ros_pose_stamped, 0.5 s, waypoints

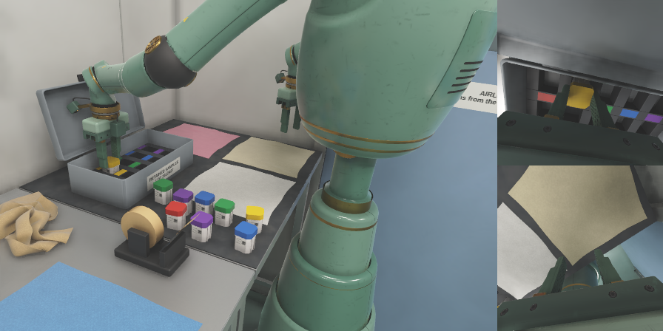R 264 -68 130, 0 0 -100, 0 -100 0, 49. L 465 414 60, 0 0 -100, 41 -91 0, 35. Base. Camera -351 743 455, 63 -66 -42, -69 -72 9
right_pose: {position: {x: 0.2635, y: -0.0685, z: 0.1301}, orientation: {x: -1.000, y: 0.000, z: 0.001, w: 0.001}}
right_gripper: {position: 0.0490}
left_pose: {position: {x: 0.4647, y: 0.4144, z: 0.0596}, orientation: {x: -0.978, y: -0.209, z: 0.000, w: 0.002}}
left_gripper: {position: 0.0350}
base: {forward: 0.0000, left: 0.0000, turn_left: 0.000}

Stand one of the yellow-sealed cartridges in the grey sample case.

right_pose: {position: {x: 0.2634, y: -0.0684, z: 0.1302}, orientation: {x: -1.000, y: 0.000, z: 0.001, w: 0.001}}
left_pose: {position: {x: 0.4648, y: 0.4152, z: 0.0509}, orientation: {x: -0.979, y: -0.203, z: -0.001, w: 0.001}}
left_gripper: {position: 0.0292}
base: {forward: 0.0004, left: 0.0000, turn_left: 0.000}
